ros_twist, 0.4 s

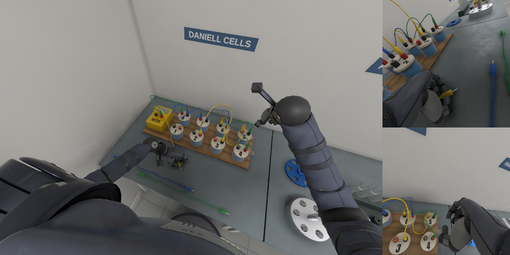R 548 -100 317, 11 23 -97, 90 -43 0, 9, tips 18 30 107, 18 64 108, 6 44 74, -10 40 66, -21 39 60. L 386 197 -4, -18 -16 -97, -66 75 0, 2, tips 18 -34 106, 18 -58 108, 7 -44 66, -10 -40 60, -21 -40 54. Base. Camera 119 26 753, 56 21 -80, 35 -94 0

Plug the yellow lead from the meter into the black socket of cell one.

right_twist: {linear: {x: 0.000, y: 0.000, z: 0.000}, angular: {x: 0.00, y: 0.00, z: 0.00}}
right_gripper: {position: 0.009}
right_thumb: {thumb_x: 0.000, thumb_y: 0.000, thumb_z: 0.000}
right_index: {index_x: 0.000, index_y: 0.000, index_z: 0.000}
right_middle: {middle_x: 0.000, middle_y: 0.000, middle_z: 0.000}
right_ring: {ring_x: 0.000, ring_y: 0.000, ring_z: 0.000}
right_little: {little_x: 0.000, little_y: 0.000, little_z: 0.000}
left_twist: {linear: {x: 0.030, y: 0.018, z: 0.083}, angular: {x: 0.09, y: -0.11, z: 0.04}}
left_gripper: {position: 0.000}
left_thumb: {thumb_x: 0.000, thumb_y: 0.000, thumb_z: 0.000}
left_index: {index_x: 0.000, index_y: 0.000, index_z: 0.000}
left_middle: {middle_x: 0.000, middle_y: 0.000, middle_z: 0.000}
left_ring: {ring_x: 0.000, ring_y: -0.002, ring_z: -0.003}
left_little: {little_x: -0.001, little_y: -0.002, little_z: -0.002}
cmd_vel: {linear: {x: 0.000, y: 0.000}, angular: {z: 0.000}}
